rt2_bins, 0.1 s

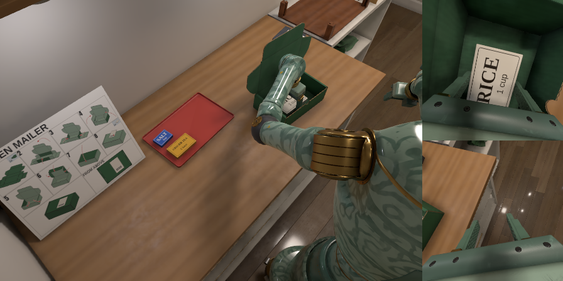R 500 -97 142, 52 -3 -86, -8 -100 -1, 60. L 567 260 23, 16 -14 -98, -67 -74 -1, 90. Base. Camera -365 469 989, 58 7 -81, 11 -99 0

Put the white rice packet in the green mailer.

0 128 128 128 128 128 128 117 128 128 128 128 128 128 19 128 128 128
